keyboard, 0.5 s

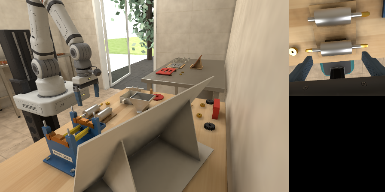R -278 300 675, -1 100 0, -44 0 -90, 102. Base. Camera 1245, -1 39 92, 100 2 0

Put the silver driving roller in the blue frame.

> f10 w1
